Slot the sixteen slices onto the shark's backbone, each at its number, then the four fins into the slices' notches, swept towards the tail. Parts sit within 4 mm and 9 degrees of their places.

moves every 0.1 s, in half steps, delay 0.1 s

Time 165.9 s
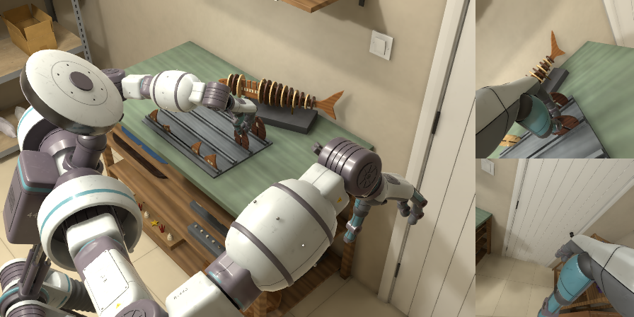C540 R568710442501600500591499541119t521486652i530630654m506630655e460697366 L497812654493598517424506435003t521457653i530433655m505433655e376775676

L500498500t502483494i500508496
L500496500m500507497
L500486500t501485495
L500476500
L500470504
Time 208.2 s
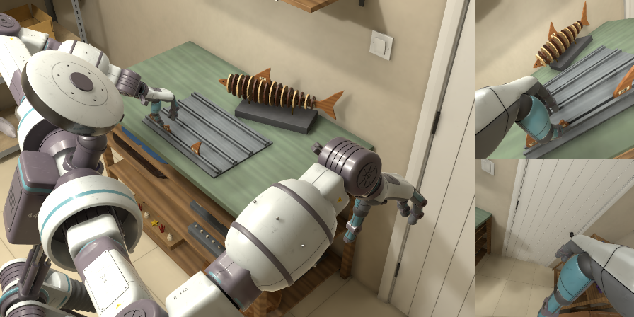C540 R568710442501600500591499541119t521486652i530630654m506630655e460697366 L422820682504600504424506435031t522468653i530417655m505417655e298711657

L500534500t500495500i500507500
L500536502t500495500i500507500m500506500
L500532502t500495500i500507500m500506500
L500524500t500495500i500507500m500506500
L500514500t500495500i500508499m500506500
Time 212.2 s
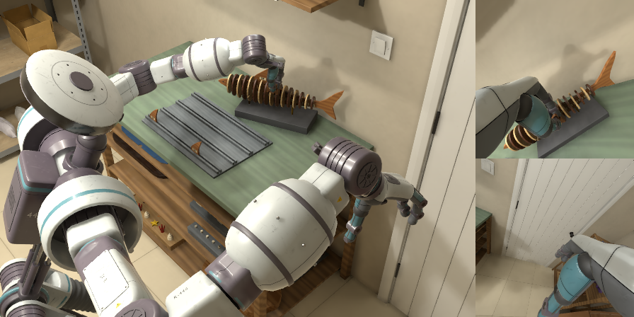C540 R568710442501600500591499541119t521486652i530630654m506630655e460697366 L531788690501600504453504412001t521455653i529434654m506433654e405765672

L592498528504496498500
L576506528
L552514526
L534516524
L516520516
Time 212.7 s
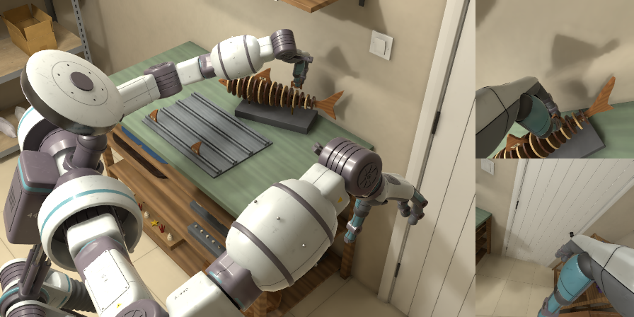C540 R568710442501600500591499541119t521486652i530630654m506630655e460697366 L553788696501600504457505410001t522455653i529434654m506433654e428762662

L504520508
hold
hold
L500500500
Le498494502
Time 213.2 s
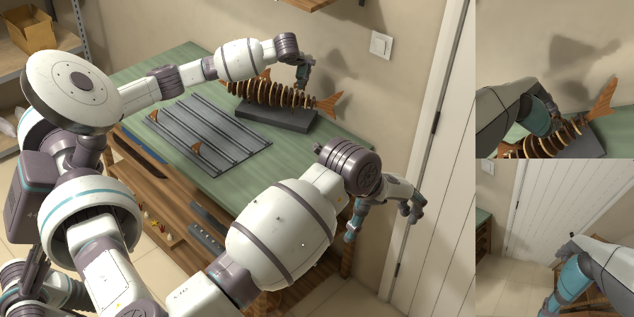C540 R568710442501600500591499541119t521486652i530630654m506630655e460697366 L555791698502600506457506410001t522455653i529434654m506433654e429763661

hold
hold
hold
hold
hold
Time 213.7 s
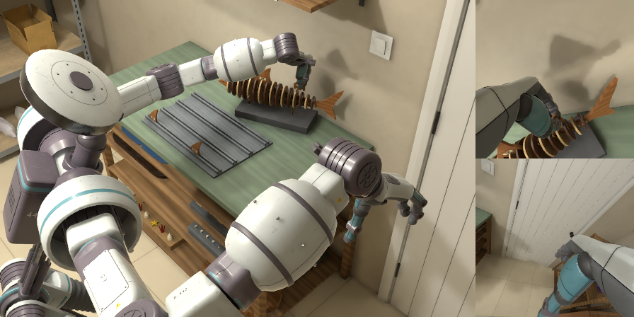C540 R568710442501600500591499541119t521486652i530630654m506630655e460697366 L555791698502600506457506410001t522455653i529434654m506433654e429763661

L500502500500498502500
L500502500498498504500
L502504500498498506500
L502504500498498506500
L500512500
L498518500
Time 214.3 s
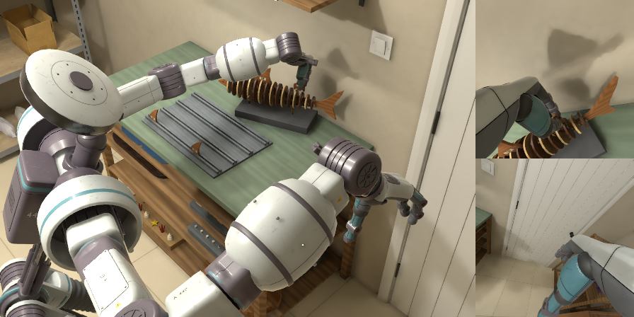C540 R568710442501600500591499541119t521486652i530630654m506630655e460697366 L555792698499600504458503409001t522455653i529434654m506433654e431762660

L498522500
L500518502
L500514502
L500512500
hold
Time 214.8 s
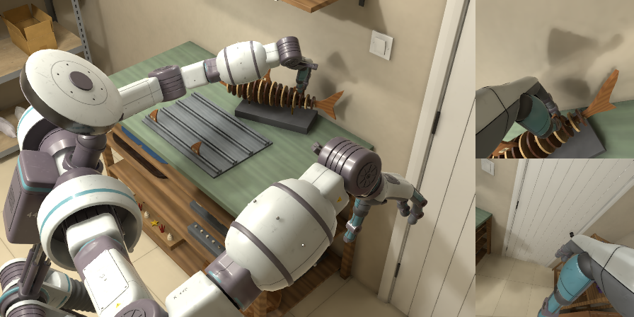C540 R568710442501600500591499541119t521486652i530630654m506630655e460697366 L555797698498600504458503409001t522455653i529434654m506433654e431764660

hold
hold
hold
hold
L500502500
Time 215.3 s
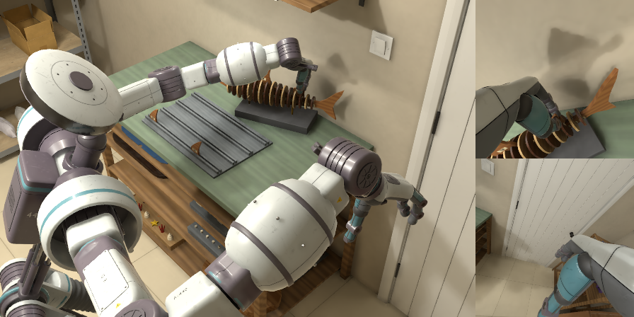C540 R568710442501600500591499541119t521486652i530630654m506630655e460697366 L555797698498600504458503409001t522455653i529434654m506433654e431764660

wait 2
L500504500t502492498i500506498m500502499
Lt500501500i500501500m500501500
Li500499500m500499500
hold
L500504502t500500499i500499500m500498500
L500502502t500501500i500499500
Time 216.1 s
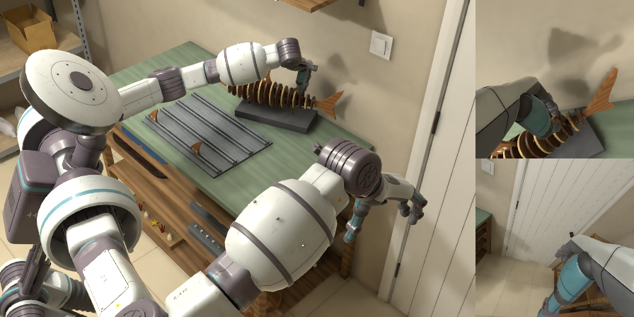C540 R568710442501600500591499541119t521486652i530630654m506630655e460697366 L555798698498600505458503409004t522457653i530433655m506432654e431764660

L500488500t500505500i500494500m500493501
L500470500t500510500i500488499m500488500
L502456500t500511500i500486500m500486500
L500454498
L488466494500500502500t500503501e490480510
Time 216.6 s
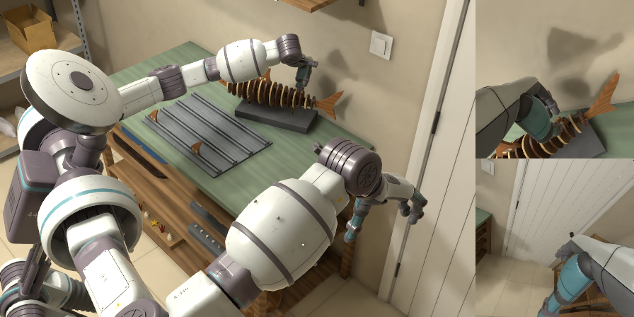C540 R568710442501600500591499541119t521486652i530630654m506630655e460697366 L555793698498600504458503409024t522466653i530422654m506421654e431762660

L470482490498506506500t500500501i500498500e476490518
L446494482492520516500e462496526
L430500474486536528500t500499500
L420504470482548534500
L422504466480556538500
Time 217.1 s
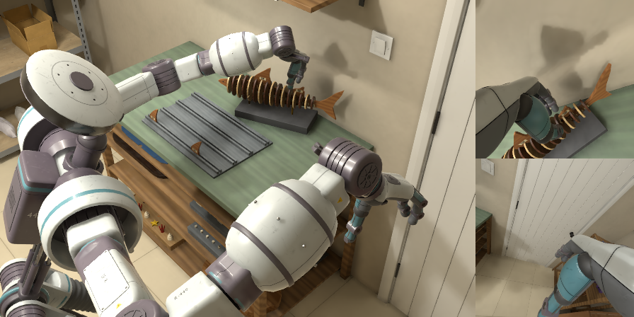C540 R568710442501600500591499541119t521486652i530630654m506630655e460697366 L545788694488599501446494416031t521468654i530416654m506416654e424760665

L428508466478562536500
L434510466478564534500
L436510468478566530500e474494514
L438510470476568526500e476496512
L442510470476568522500e476500510
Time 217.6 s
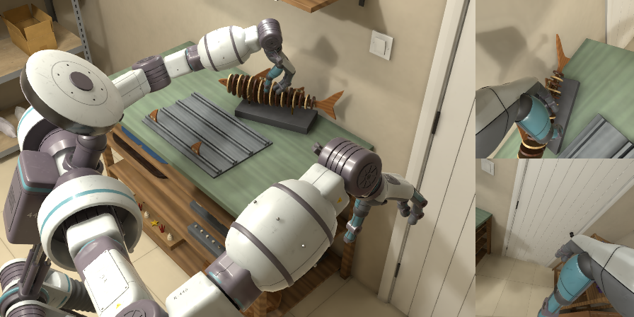C540 R568710442501600500591499541119t521486652i530630654m506630655e460697366 L525790685459591501417463459031t521468653i530416654m506416654e415759669

L442512470476568518500
L444512470476570514500
L444512472476570512500
L446510472476570508500
L444512472476570506500
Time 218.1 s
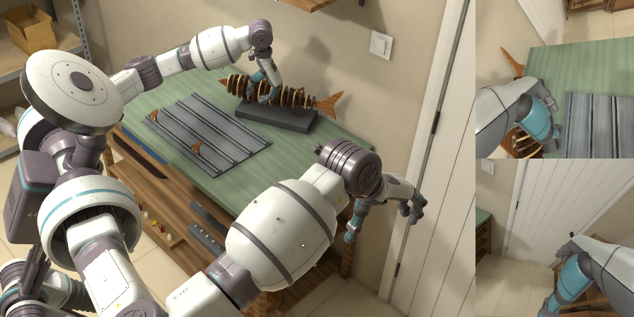C540 R568710442501600500591499541119t521486652i530630654m506630655e460697366 L509792678450586514417448522031t521468653i530416654m506416654e408761672

L444512474476570502500
L444514474474570498500e462508512
L444512474474568496500e454490516
L442512474474568494500e452490516
L440512474472568490500
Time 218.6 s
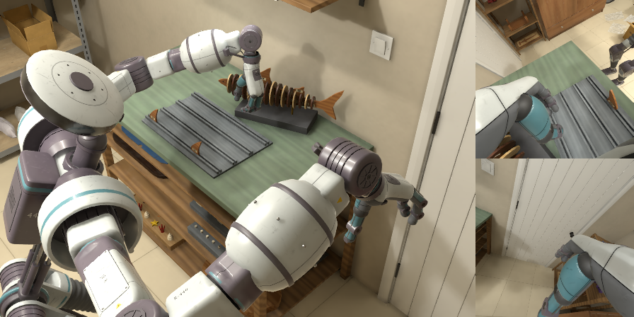C540 R568710442501600500591499541119t521486652i530630654m506630655e460697366 L495795671463590525449459576031t521468653i530416654m506416654e398763675

L440516476472568488500
L440516478472568486500
L440518478470566484500e446498510
L438520476470566482500e440486512
L436518476470564480500e440494508
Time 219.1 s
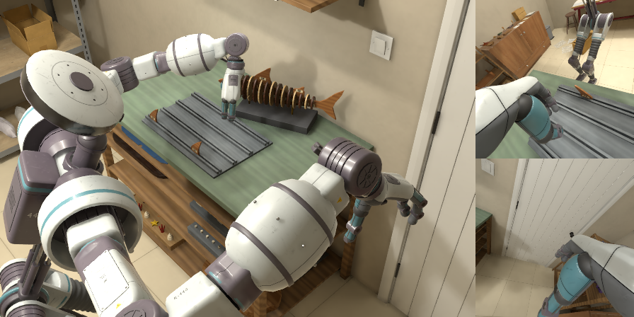C540 R568710442501600500591499541119t521486652i530630654m506630655e460697366 L480799664490598517502483598031t521468653i530416654m506416654e384764678

L434524476468564478500e440506504
L434526476466562476500
L430532474466560476500
L428534474468558476500
L430536474470550478500
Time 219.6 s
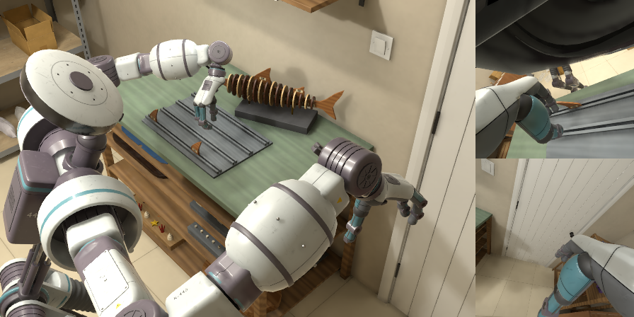C540 R568710442501600500591499541119t521486652i530630654m506630655e460697366 L464805657514598489554502584031t521468653i530416654m506416654e367765679

L438536476474540480500
L450532478484524488500
L466524484494510496500
L484520490
L496518494
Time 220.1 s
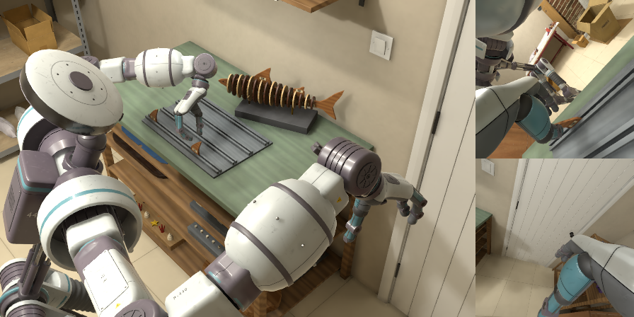C540 R568710442501600500591499541119t521486652i530630654m506630655e460697366 L450813650521592467577505564031t521468653i530416654m506416654e353764679

L502512498
hold
hold
hold
hold
hold
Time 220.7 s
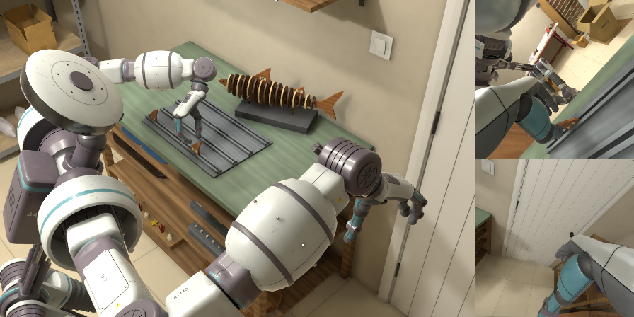C540 R568710442501600500591499541119t521486652i530630654m506630655e460697366 L449816649521592467577506564031t521468653i530416654m506416654e352765679

L502510500t500498500i500501500m500501500
L504522498t500494500i500504500m500504500e504502500
L504534496500502500500e506506500
L506536496t500495500i500504500m500504500
L504534496t500495500i500504500m500504500
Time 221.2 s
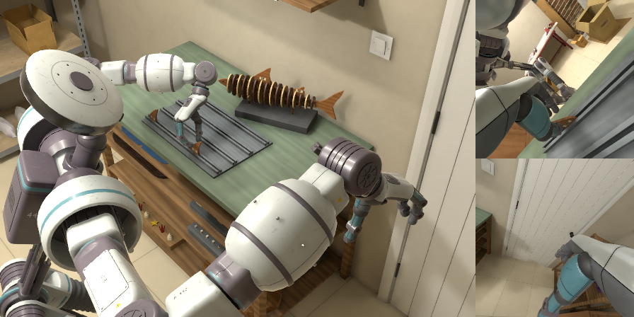C540 R568710442501600500591499541119t521486652i530630654m506630655e460697366 L450821648521592466577506563022t522463653i530420654m506419654e353765679

L504524498t500495500i500504500m500504500
L502514498t500495500i500504500m500504500
L502506500t500495500i500504500m500504500
L500502500t500495500i500505500m500504500
Lt500495500i500505500m500504500
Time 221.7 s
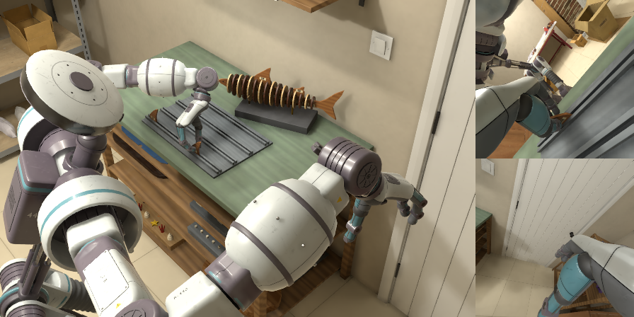C540 R568710442501600500591499541119t521486652i530630654m506630655e460697366 L451826648521592467577506563009t522456654i530426655m506425654e354768678

Lt500495500i500505500m500505500
Lt500500499i500505500m500505500
Li500501500m500505500
Lt500493498i500502499m500500499
Lt501485496i500505498m500500499
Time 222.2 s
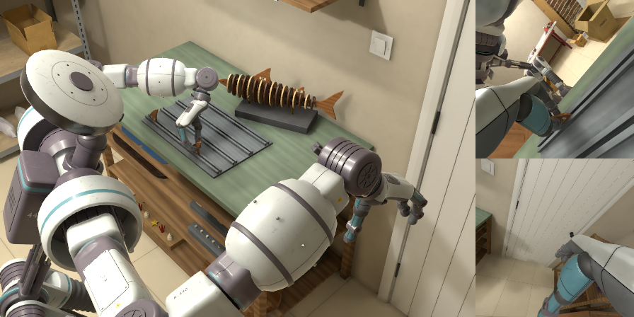C540 R568710442501600500591499541119t521486652i530630654m506630655e460697366 L451826648521592467577506563004t522456654i530431655m506432655e354768678

L500496500t501480494i500509496m500502498
L500486500i500510496m500505498
L500474498
L500466498
L502466500
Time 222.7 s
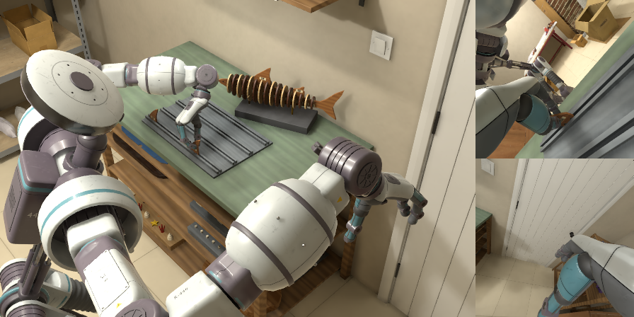C540 R568710442501600500591499541119t521486652i530630654m506630655e460697366 L451822648521592467577505563001t522451653i530431654m506429654e354767678

L514474508504498498500
L530486516508498494500
L542492522516496486500
L544494528524494482500
L542494532528492478500e496480504
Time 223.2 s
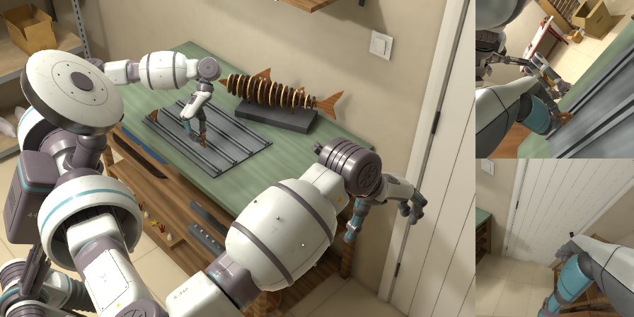C540 R568710442501600500591499541119t521486652i530630654m506630655e460697366 L458817652527593475576495565001t522451653i530431654m506429654e357767679

L538496530530492476500e488478504
L532496530532492476500e482484502
L528498530532492476500
L528498530530492476500
L526500528530492476500
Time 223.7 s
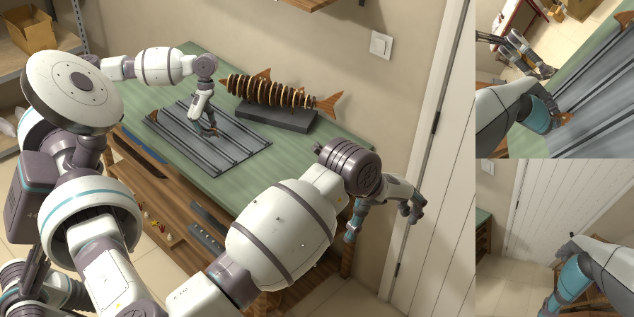C540 R568710442501600500591499541119t521486652i530630654m506630655e460697366 L468816661547588503567462564001t522451653i530431654m506429654e354763679

L524500528530492476500
L524502528532492474500
L524502528532492474500
L522502526530492476500
L522502528530492476500
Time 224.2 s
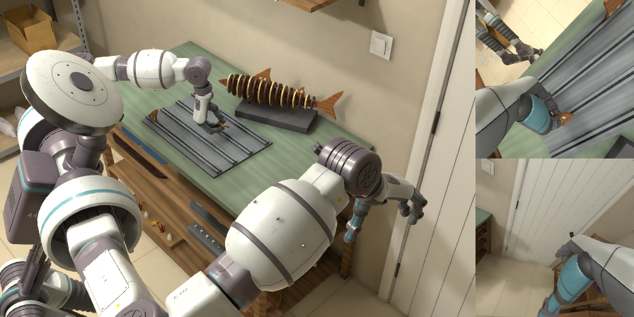C540 R568710442501600500591499541119t521486652i530630654m506630655e460697366 L476816670563572529551433554001t522451653i530431654m506429654e349761679

L522506530530492476500t502484494i499511496m500506497
L522506532530494476500
L522506532530494476500
L524506534532492476500
L524508536532490476500
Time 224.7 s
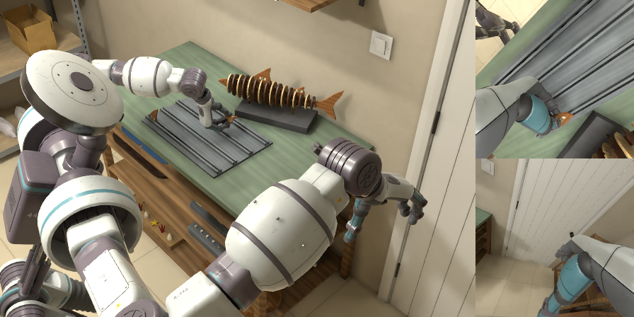C540 R568710442501600500591499541119t521486652i530630654m506630655e460697366 L482816679573546550532412535001t522451653i530431654m506430654e345761678

L526508538530492476500
L528508542530492476500
L528508546528492478500
L528508546526494480500
L524506546520496486500
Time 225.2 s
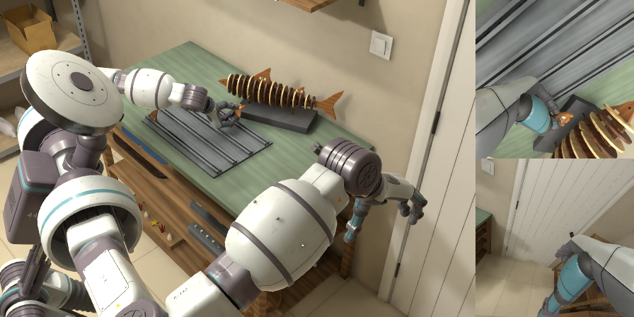C540 R568710442501600500591499541119t521486652i530630654m506630655e460697366 L490816691576516564511401512001t522451653i530431654m506430654e346766677

L522506540512496492500e514510500
L516504532506498496500
L510502522
L504502510
hold
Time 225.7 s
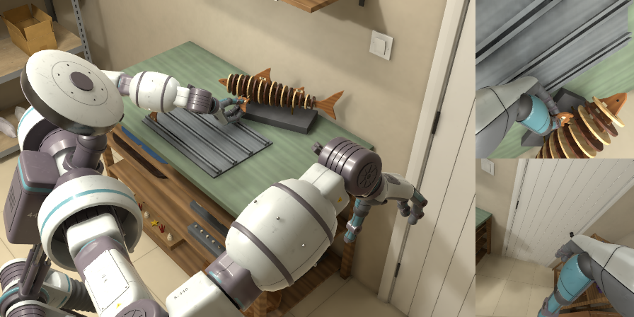C540 R568710442501600500591499541119t521486652i530630654m506630655e460697366 L494816700575506566505400504001t522451653i530431654m506430654e349769677

hold
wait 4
L500496502498498500500
L500494504498496502500
L500494506498496504500
L502496506
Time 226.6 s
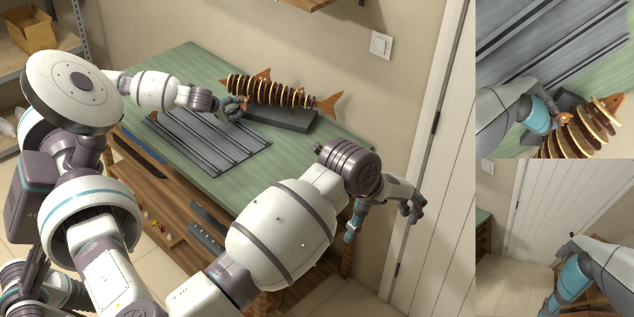C540 R568710442501600500591499541119t521486652i530630654m506630655e460697366 L494816700574508567506400505001t522451653i530431654m506430654e349769677

L506496512498498500500
L508498516
L506500514
L504500510
L502500506
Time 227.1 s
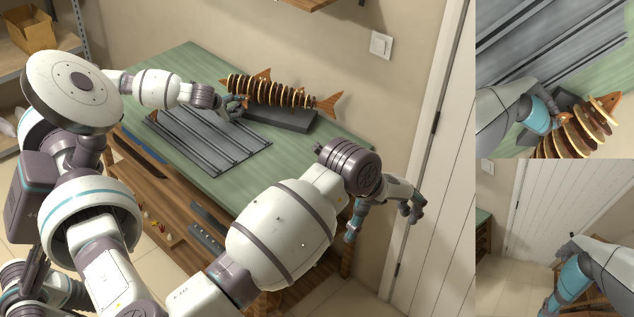C540 R568710442501600500591499541119t521486652i530630654m506630655e460697366 L496815703573509568506400506001t522451653i530431654m506430654e351769677

hold
hold
L502500506
L506500510
L506500510
L504500508
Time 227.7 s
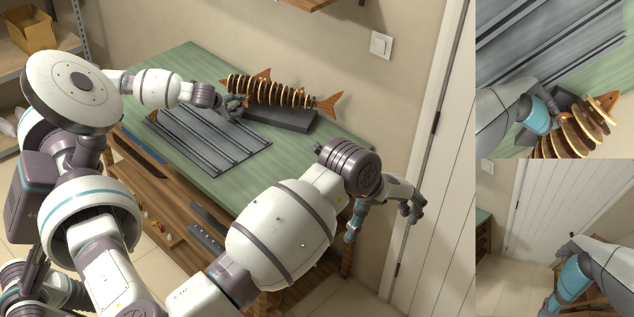C540 R568710442501600500591499541119t521486652i530630654m506630655e460697366 L496815705573509568506400506001t522451653i530431654m506430654e352769677

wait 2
L500500500
hold
Lt501488497i500509497m501505498
L502500502t500496499i500503499m500502499
Lt500500499i500499500m500499500
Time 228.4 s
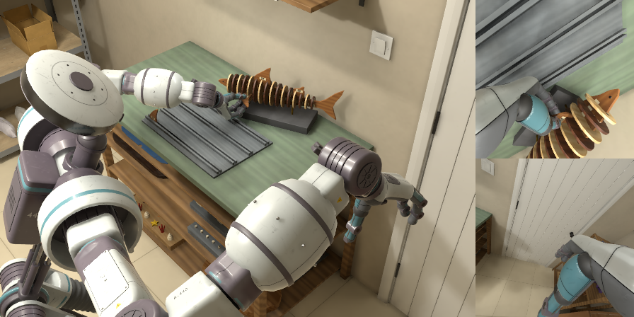C540 R568710442501600500591499541119t521486652i530630654m506630655e460697366 L497815706573509568506400506001t522452653i530431654m506430654e352769677

Lt500500499
L500500502t500500499i500499500m500499500
Lt500501500i500499500m500499500
Lt500503500i500497500m500497500
Lt500508500i500493500m500493500
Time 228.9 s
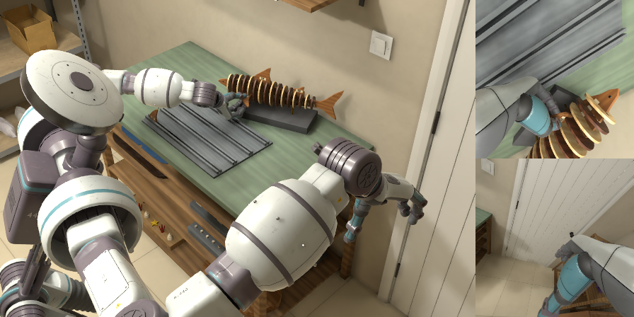C540 R568710442501600500591499541119t521486652i530630654m506630655e460697366 L497815706573509568506400506005t521454653i530429655m506428654e352770677

Lt500511500i500491500m500490500
Lt500511500i500490500m500490500
L498500498i500494500
L490500488m500498500
L480500476
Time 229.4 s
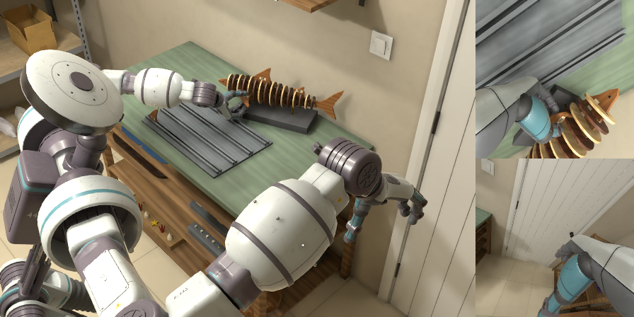C540 R568710442501600500591499541119t521486652i530630654m506630655e460697366 L497815706573509568506400506029t521466653i530417655m506416654e352769677

L472500466
L468498460
L468494468
L468488484502502502500
L460478504508506500500
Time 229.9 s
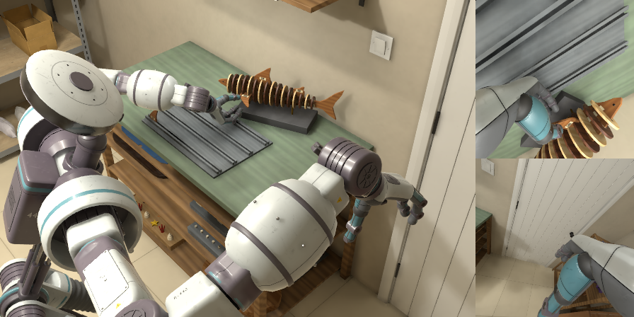C540 R568710442501600500591499541119t521486652i530630654m506630655e460697366 L490815698573509568506400506030t521467653i530417655m506416654e346766677

L444470518516512500500
L432466526524520500500
L428468530530524500500
L430472532530524500500
L436478528530524502500
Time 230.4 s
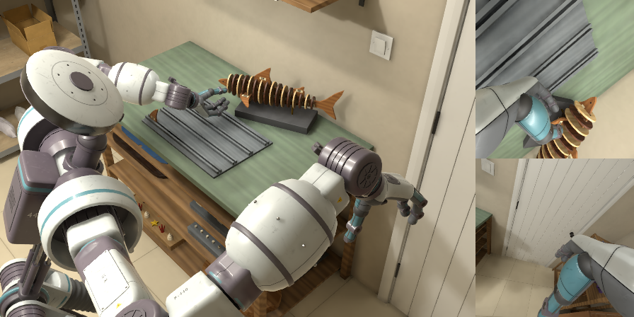C540 R568710442501600500591499541119t521486652i530630654m506630655e460697366 L476807702581498559506401489030t521467653i530417655m506416654e330750676

L440480528530524502500
L442484528532526500500
L444484528532526500500
L444488526530524502500
L446488526530524500500
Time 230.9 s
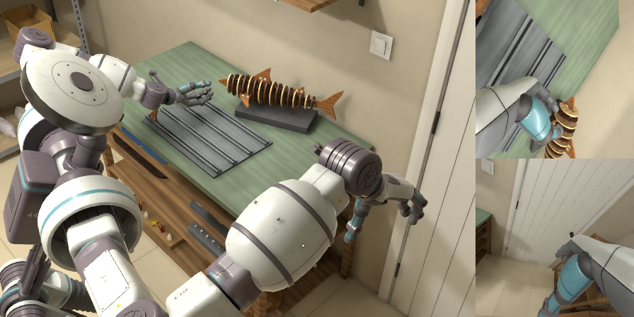C540 R568710442501600500591499541119t521486652i530630654m506630655e460697366 L460801708592485537501408461030t521467653i530417655m506416654e315730670

L448490524530524500500
L448492522530524500500
L448490522532524500500
L450492522532524500500e466496480
L450494522532524500500
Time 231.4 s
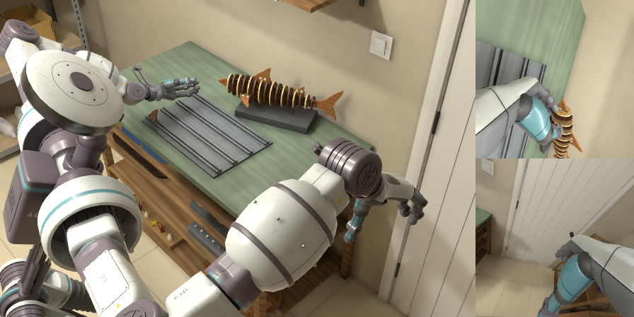C540 R568710442501600500591499541119t521486652i530630654m506630655e460697366 L447799714597479511490422438030t521467653i530417655m506416654e307722665

L450496520530526500500
L450496518530526502500
L450496516532524502500
L450498516532524500500
L448500516530526500500
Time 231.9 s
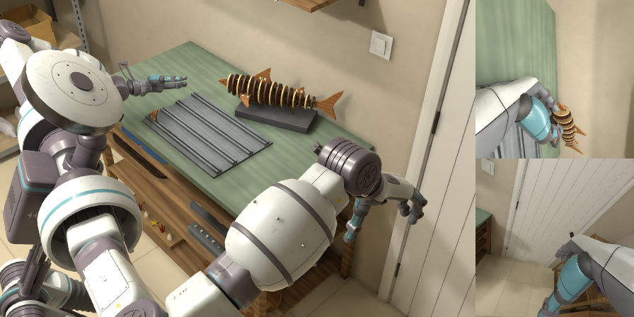C540 R568710442501600500591499541119t521486652i530630654m506630655e460697366 L433797718597481484476441423030t521467653i530417655m506416654e302720661

L448502514530526500500
L446502512530524500500
L446504510532524500500
L444506508532524500500
L444510504530526500500
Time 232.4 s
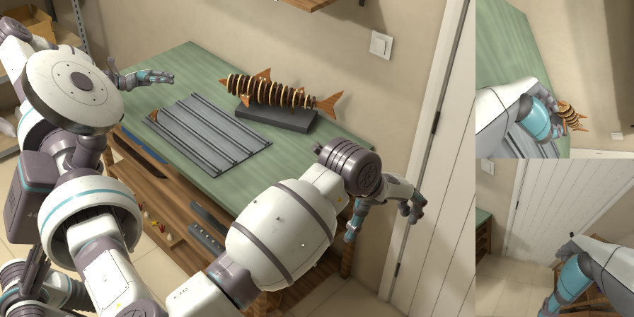C540 R568710442501600500591499541119t521486652i530630654m506630655e460697366 L419798720591489459458464417030t521467653i530417655m506416654e303718662

L442514500530526500500
L442520496530524500500e504516506
L444528486530524500500e502520506
L450536474530524500500
L466544462528524500500
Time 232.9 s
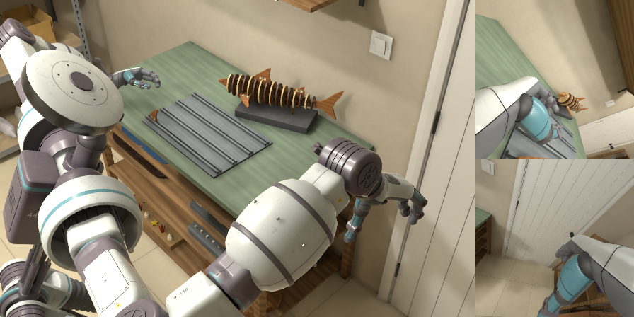C540 R568710442501600500591499541119t521486652i530630654m506630655e460697366 L403803719579504439440487421030t521467653i530417655m506416654e304721663

L482550456524520500500
L504546458516514500500
L514540464508508500500
L516526474
L512516484
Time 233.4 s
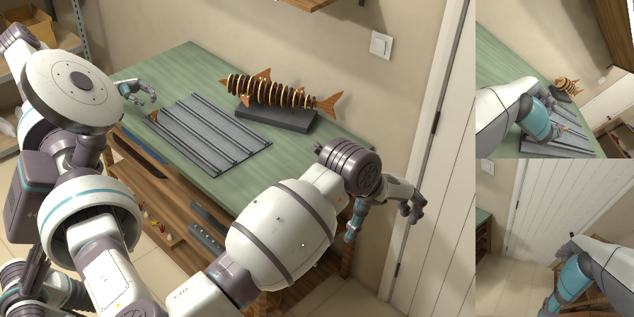C540 R568710442501600500591499541119t521486652i530630654m506630655e460697366 L399815708569516430429500430030t521467653i530417655m506416654e307725665

L506506492
hold
L500500500
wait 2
L506508496t500497500i500504500m500503500
L514516488500500498500t500495500i500505500m500504500
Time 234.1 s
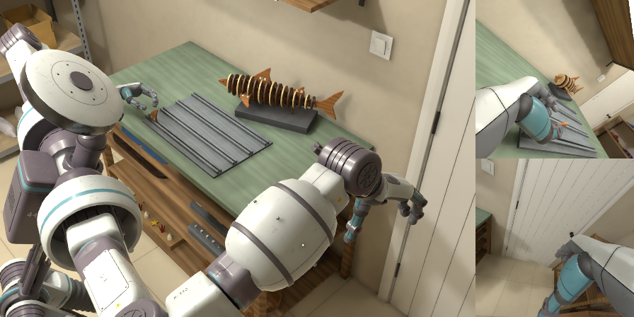C540 R568710442501600500591499541119t521486652i530630654m506630655e460697366 L401817706569517430429500430030t521467653i530417655m506416654e307726666

L520524482i500505500m500504500
L522528480t500496500i500505500m500504500
L518524480t500497500i500505500m500504500
L514518484t500497500i500505500m500504500
L508510490t500497500i500506500m500504500
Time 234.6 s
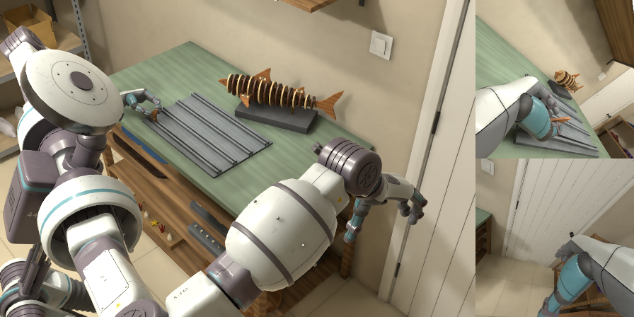C540 R568710442501600500591499541119t521486652i530630654m506630655e460697366 L406823702569516430429501430018t521462653i530424655m506422654e309729667

Lt500497500i500506500m500504500
Lt500497500i500506499m500504500
L500500500t500497500i500506499m500504500
Lt500497500i500505500m500504500
Lt500501500i500500501m500505500
